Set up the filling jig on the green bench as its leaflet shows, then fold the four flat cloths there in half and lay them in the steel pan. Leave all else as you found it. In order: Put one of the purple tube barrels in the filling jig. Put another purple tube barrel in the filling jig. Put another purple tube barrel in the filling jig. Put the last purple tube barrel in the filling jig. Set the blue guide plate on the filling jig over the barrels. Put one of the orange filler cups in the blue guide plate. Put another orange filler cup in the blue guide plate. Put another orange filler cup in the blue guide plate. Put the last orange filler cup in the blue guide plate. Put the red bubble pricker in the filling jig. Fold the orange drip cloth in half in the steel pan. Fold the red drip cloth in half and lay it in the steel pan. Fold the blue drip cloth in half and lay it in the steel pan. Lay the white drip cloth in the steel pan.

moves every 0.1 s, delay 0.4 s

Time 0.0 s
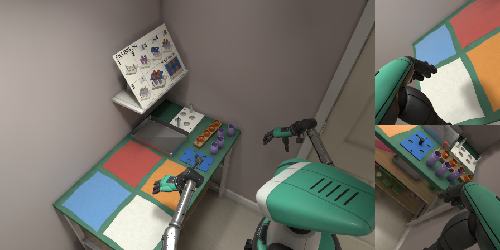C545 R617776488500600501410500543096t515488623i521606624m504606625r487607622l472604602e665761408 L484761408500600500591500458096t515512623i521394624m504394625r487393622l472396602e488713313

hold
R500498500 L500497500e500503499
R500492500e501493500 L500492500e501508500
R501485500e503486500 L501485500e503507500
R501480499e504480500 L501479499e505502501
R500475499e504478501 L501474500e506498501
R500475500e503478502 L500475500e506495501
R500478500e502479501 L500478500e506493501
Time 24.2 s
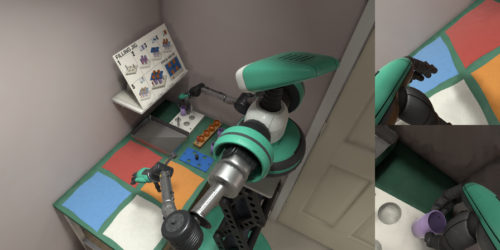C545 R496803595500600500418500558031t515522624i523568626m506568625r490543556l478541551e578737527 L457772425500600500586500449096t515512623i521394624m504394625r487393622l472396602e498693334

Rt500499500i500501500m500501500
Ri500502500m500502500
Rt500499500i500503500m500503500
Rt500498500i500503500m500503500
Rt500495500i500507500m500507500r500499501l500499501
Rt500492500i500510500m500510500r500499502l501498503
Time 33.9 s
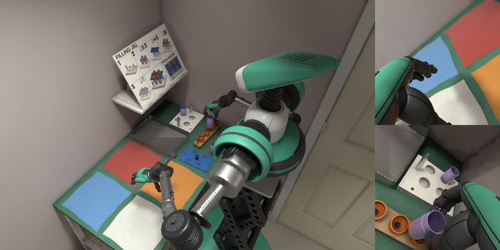C545 R535787555500600499418501558030t515523624i524568625m506568625r490543556l478542551e629747501 L457772425500600500586500449096t515512623i521394624m504394625r487393622l472396602e498693334

R466501517
R466502517
R466502517
R466502517
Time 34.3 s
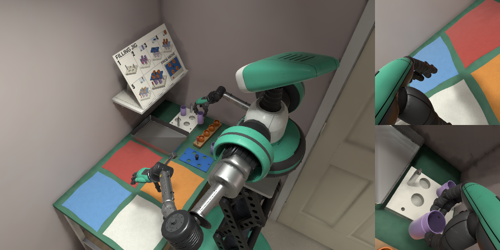C545 R520786563500600499418501558030t515523624i524568625m506568625r490543556l478542551e614749510 L457772425500600500586500449096t515512623i521394624m504394625r487393622l472396602e498693334

R466503517
R466503517
R471506514
R479511510
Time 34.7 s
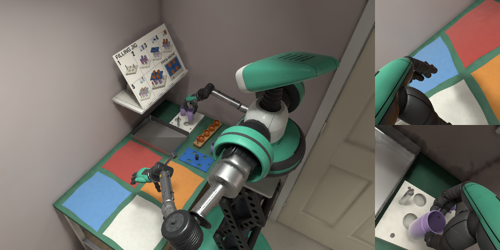C545 R505787571501600499418501558030t515523624i524568625m506568625r490543556l478542551e599747517 L457772425500600500586500449096t515512623i521394624m504394625r487393622l472396602e498693334

R487515506
R493517503
R497516502
R499511501
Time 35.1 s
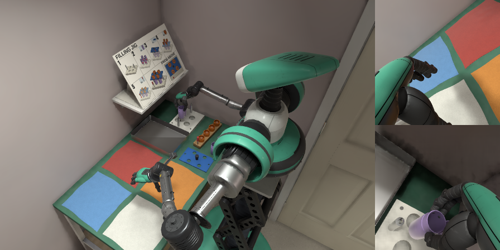C545 R491789578501600499418501558030t515523624i524568625m506568625r490543556l478542551e583743521 L457772425500600500586500449096t515512623i521394624m504394625r487393622l472396602e498693334

R499506500
hold
hold
hold
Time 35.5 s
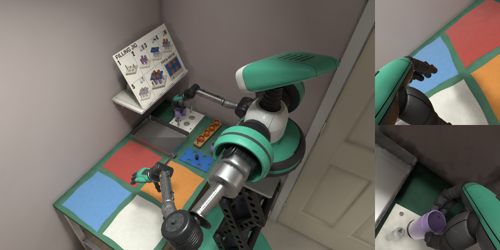C545 R487796580500600500418501558030t515523624i524568625m506568625r490543556l478542551e578741522 L457772425500600500586500449096t515512623i521394624m504394625r487393622l472396602e498693334

R500501500
R500502501
R500503501
R500503500
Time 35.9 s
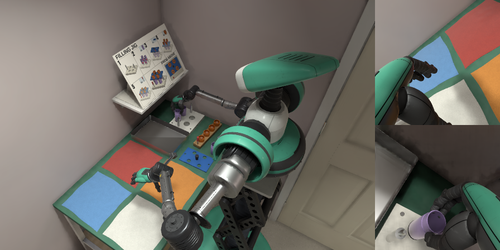C545 R487797580500600500418500558030t515523624i524568625m506568625r490543556l478542551e578741521 L457772425500600500586500449096t515512623i521394624m504394625r487393622l472396602e498693334

R500503500
R500503500
R500503500
R500502500
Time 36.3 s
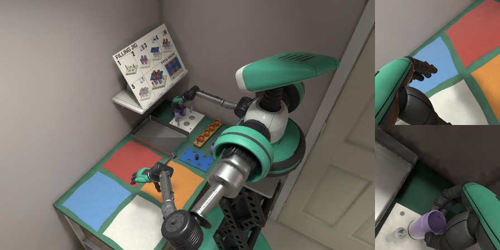C545 R487799581500600500418500558030t515523624i524568625m506568625r490543556l478542551e577740522 L457772425500600500586500449096t515512623i521394624m504394625r487393622l472396602e498693334

R500501500
hold
hold
hold
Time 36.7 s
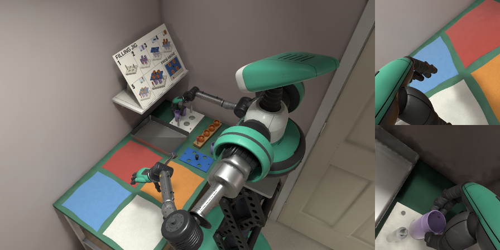C545 R487800581500600500418500558030t515523624i524568625m506568625r490543556l478542551e577740521 L457772425500600500586500449096t515512623i521394624m504394625r487393622l472396602e498693334

R501501500
R501503500
R501504500
R500504499
R500504499
R500504500
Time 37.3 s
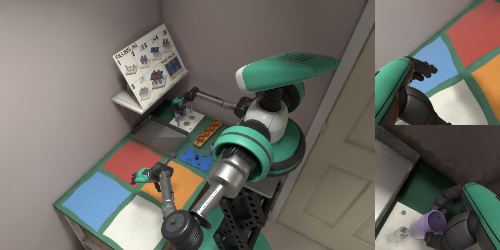C545 R487801581500600500418500558030t515523624i524568625m506568625r490543556l478542551e577740521 L457772425500600500586500449096t515512623i521394624m504394625r487393622l472396602e498693334

hold
hold
Rt501510499i499494499m500495499
Rt500503500i500498500m500498500
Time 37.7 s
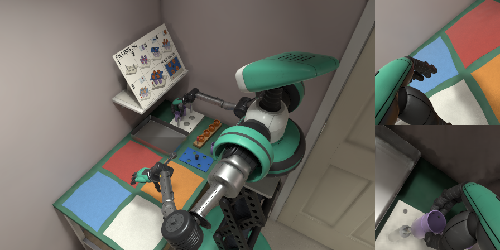C545 R487803580500600500418500558030t515523624i524568625m506568625r490543556l478542551e577740521 L457772425500600500586500449096t515512623i521394624m504394625r487393622l472396602e498693334

Rt500499500i500501500m500501500
Ri500502500m500502500
Rt500499500i500503500m500503500
Rt500498500i500503500m500503500
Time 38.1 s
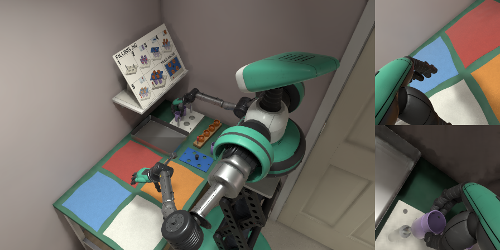C545 R487803580500600500418500558031t515522624i524568625m506568625r490543556l478542551e576740521 L457772424500600500586500449096t515512623i521394624m504394625r487393622l472396602e498693334

Rt500495500i500506500m500507500r500499501l500499501
Rt500494500i500507500m500508500r500499502l500500503
Rt500496500r500498506l500499503
Ri499503500r500499504l501498506
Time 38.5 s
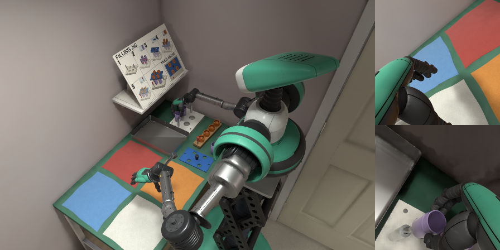C545 R487803581500600500418500558035t515520625i524571625m506570625r490543556l478542551e576740521 L457772425500600500586500449096t515512623i521394624m504394625r487393622l472396602e498693334

Rr501497504
Rr500498503l500500503
Rr500499503l500500502
hold
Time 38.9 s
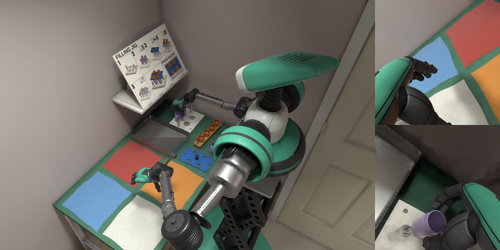C545 R487803581500600500418500558048t515515625i524578625m506578626r490541560l478541554e576740521 L457772425500600500586500449096t515512623i521394624m504394625r487393622l472396602e498693334

hold
Rr500501501l501500501
Rr500501501
Rr500501501
Rr500500501
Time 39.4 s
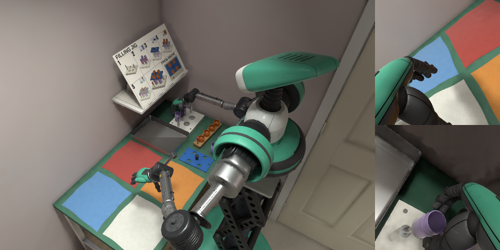C545 R487803581500600500418500558049t515515625i523578626m506579626r490540565l479539559e576740521 L457772425500600500586500449096t515512623i521394624m504394625r487393622l472396602e498693334

Rr500500501
hold
R500499500t500498500i500502500m500502500
R500496500
R501492500
R501487500
R501484500
R502480498
R505479496
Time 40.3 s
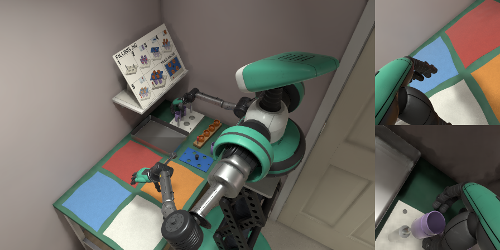C545 R487802581500600500418500558052t515513625i523580625m506580626r490540566l479539560e577740521 L457772425500600500586500449096t515512623i521394624m504394625r487393622l472396602e498693334

R513483490
R523490484
R529494480
R531496478
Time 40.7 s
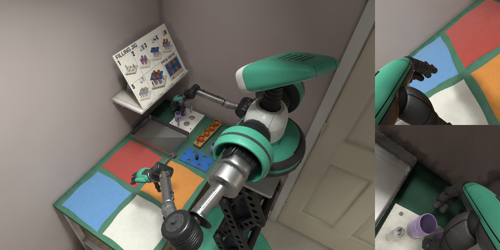C545 R488794580500600500418500558052t515513624i523580625m506580626r490540566l479539560e579741521 L457772425500600500586500449096t515512623i521394624m504394625r487393622l472396602e498693334

R532497477
R532497477
R531498476
R531499476e531505480
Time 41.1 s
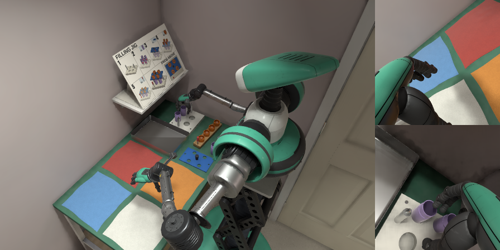C545 R498790573500600500418499558053t515513624i523580625m506580626r490540566l479539560e590746518 L457772425500600500586500449096t515512623i521394624m504394625r487393622l472396602e498693334

R530501474
R530502473
R529502473
R529502473
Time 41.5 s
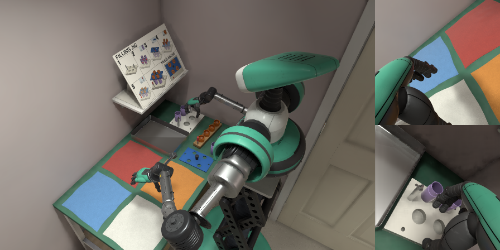C545 R511789563499600500418499558053t515513624i523580625m506580626r490540566l479539560e605749512 L457772425500600500586500449096t515512623i521394624m504394625r487393622l472396602e498693334

R528502473
R528502473
R528502474
R529502473
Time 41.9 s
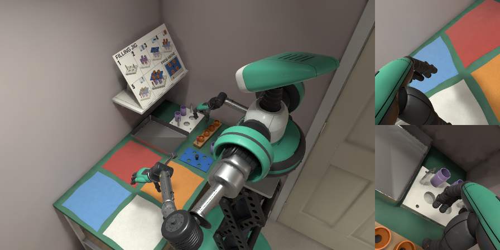C545 R525789551499600500418499558053t515513624i523580625m506580626r490540566l479539560e620750503 L457772425500600500586500449096t515512623i521394624m504394625r487393622l472396602e498693334

R529502473
R528503474500500499500
R525506476
R520510480
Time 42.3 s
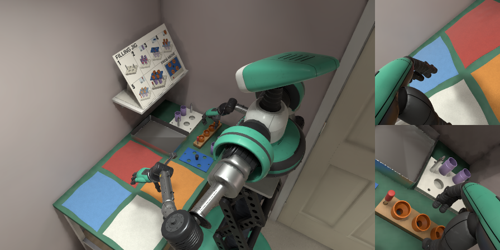C545 R537790540499600500418500558053t515513624i523580625m506580626r490540566l479539560e633746492 L457772425500600500586500449096t515512623i521394624m504394625r487393622l472396602e498693334

R512517488
R505522495
R501522499
R500518500
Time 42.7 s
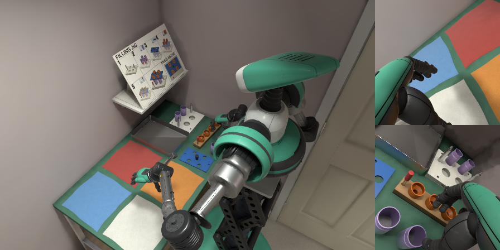C545 R549792529500600500418500558053t515513624i523580625m506580626r490540566l479539560e645739481 L457772424500600500586500449096t515512623i521394624m504394625r487393622l472396602e498693334

R500513500
R500509500
R500505500
hold
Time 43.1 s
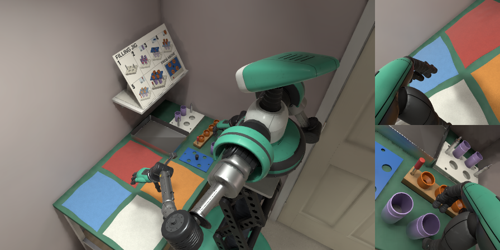C545 R551801526500600500418500557053t515513624i523580625m506580626r490540566l479539560e647737478 L457772425500600500586500449096t515512623i521394624m504394625r487393622l472396602e498693334

hold
hold
Rt500506500i500495500m500495500
hold
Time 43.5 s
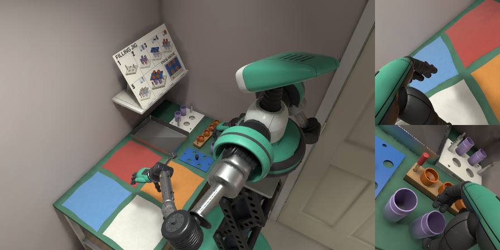C545 R551804527500600500418500557053t515513624i523580625m506580626r490540566l479539560e646738478 L457772425500600500586500449096t515512623i521394624m504394625r487393622l472396602e498693334

Ri500495500m500495500
Rt500504500i500495500m500495500
Rt500504500i500495500m500495500
Rt500504500i500495500m500495500
Rt500505500i500495500m500495500
Rt500505500i500494500m500495500
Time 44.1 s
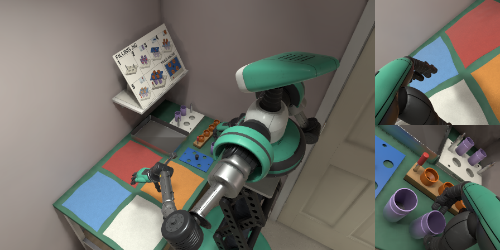C545 R551804526500600500418500557042t515518625i523575626m506575625r490540566l479539560e646738478 L457772425500600500586500449096t515512623i521394624m504394625r487393622l472396602e498693334

Rt500500499i500499500m500494500
Rt501505499i500498499m500498499
Rt501511498i499496499m500497498r500501498l500500498
Rt501515498i499495499m500497498r500500497
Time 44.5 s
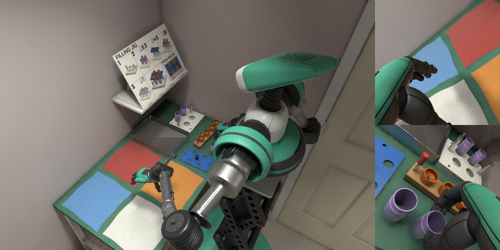C545 R551804526500600500418500557033t515522625i524570626m506569626r490540566l479539560e646738478 L457772425500600500586500449096t515512623i521394624m504394625r487393622l472396602e498693334

Rt501513497m500496498l501500497
Ri499493498m500494498r500500497
Rt501512497i499492498r500500497l501500498
Rr500500497l500500498
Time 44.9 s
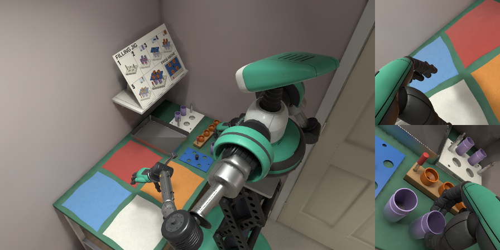C545 R551804527500600500418500557031t515522624i524569626m506568625r490540565l479539559e646738478 L457772425500600500586500449096t515512623i521394624m504394625r487393622l472396602e498693334

Rt501513497r500500497l500500498
Rl500500498
Rm500493498r500501497l500501498
Rt501514497l500501498
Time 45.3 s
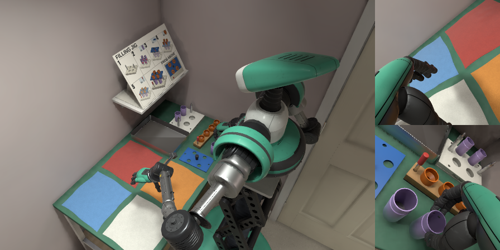C545 R551804526500600500418500557031t515523624i524569625m507568625r490540561l479539556e646738478 L457772425500600500586500449096t515512623i521394624m504394625r487393622l472396602e498693334

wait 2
R500496500r499501499l500501499
R500492500
R500487500
R500483501r500501499l500501499
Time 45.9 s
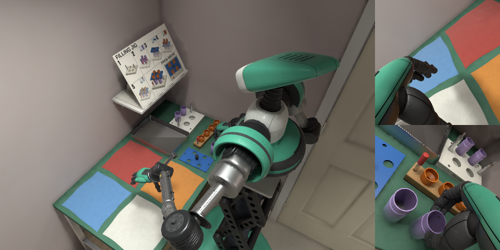C545 R551804527500600500418500557031t515523624i524569625m507568625r490541557l479541552e646738478 L457772425500600500586500449096t515512623i521394624m504394625r487393622l472396602e498693334

R500478501
R499475501
R497474505
R493477511
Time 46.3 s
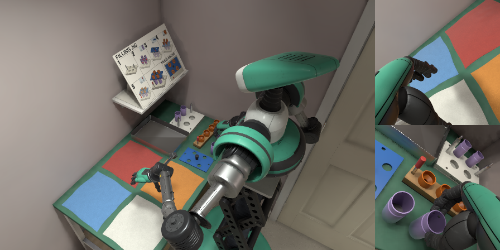C545 R551800526500600500418500558031t515523624i524569625m507568625r490542557l478542552e647737478 L457772425500600500586500449096t515512623i521394624m504394625r487393622l472396602e498693334

R488486521
R484494529
R481497532
R481498532
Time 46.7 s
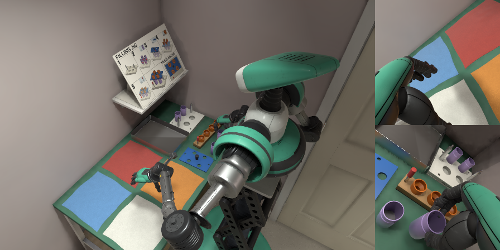C545 R550790528500600500418500558031t515523624i524569625m507568625r490542556l478542551e648737479 L457772424500600500586500449096t515512623i521394624m504394625r487393622l472396602e498693334

R481499532
R481499532
R482498532
R482498532
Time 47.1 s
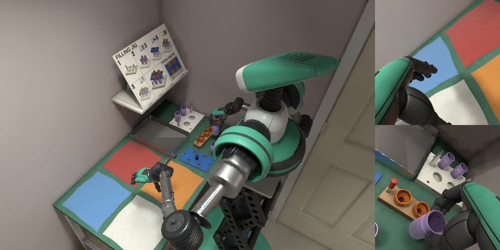C545 R543787540500600500418501557031t515523624i524569625m507568625r490542556l478542551e641742490 L457772425500600500586500449096t515512623i521394624m504394625r487393622l472396602e498693334

R481499532
R480500531
R479501530
R478502530
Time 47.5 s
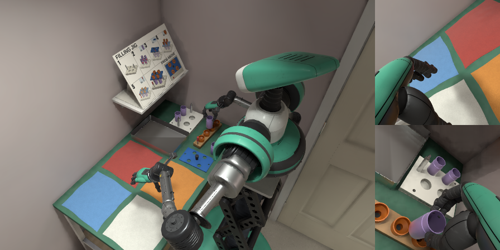C545 R535786554501600500418501558031t515523624i524569625m507568625r490542556l478542551e631746502 L457772425500600500586500449096t515512623i521394624m504394625r487393622l472396602e498693334

R477502529
R477502529
R478503529
R479505527
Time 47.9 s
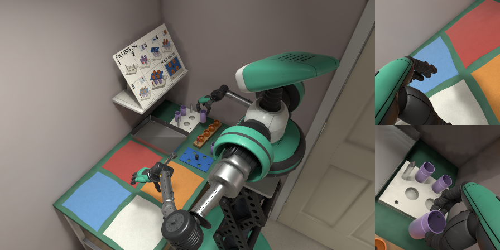C545 R525787568501600499418501558031t515523624i524569625m507568625r490542556l478542551e620747512 L457772425500600500586500449096t515512623i521394624m504394625r487393622l472396602e498693334

R483509520
R487513513
R492516507
R497516502
